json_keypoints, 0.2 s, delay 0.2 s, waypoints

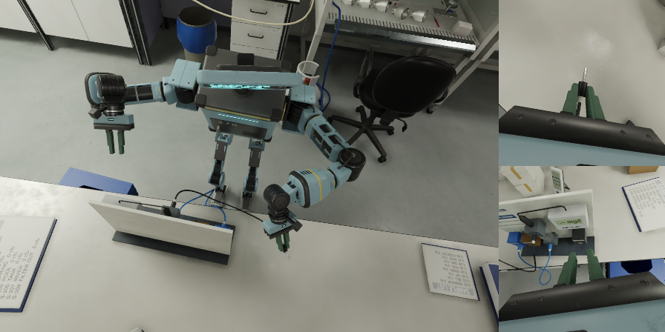R 463 -361 319, 64 12 -76, 17 -98 -1, 20. L 620 263 144, 50 33 -80, 57 -82 1, 15. Base. Camera 916 91 1123, -52 -1 -85, -17 98 10
{"right": {"points": [385.8, -375.9, 410.1, 459.6, -341.5, 319.7, 466.5, -380.6, 319.2]}, "left": {"points": [559.5, 222.8, 239.8, 629.6, 248.5, 144.3, 609.5, 277.4, 143.8]}, "base": [0.0, 0.0, 0.000]}

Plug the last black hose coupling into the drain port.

{"right": {"points": [385.1, -375.4, 409.7, 459.0, -341.1, 319.3, 465.9, -380.2, 318.8]}, "left": {"points": [548.8, 239.4, 270.2, 618.8, 260.6, 174.5, 610.1, 278.6, 174.2]}}
